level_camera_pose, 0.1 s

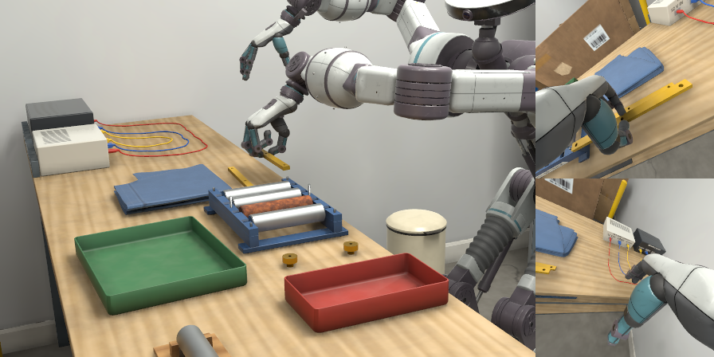R -12 340 2269, 0 100 0, -100 0 10, 119, tips 21 -14 152, 30 130 154, 6 130 155. L -27 508 1901, 0 100 -2, 94 0 35, 4, tips 24 -39 133, 27 -72 136, 9 -56 79. Base. Camera 575, -1 29 96, 100 4 0
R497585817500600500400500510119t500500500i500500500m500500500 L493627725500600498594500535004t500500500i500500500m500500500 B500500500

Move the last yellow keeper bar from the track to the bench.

L493638726500600499594501535000t502488495i502512494m500501501
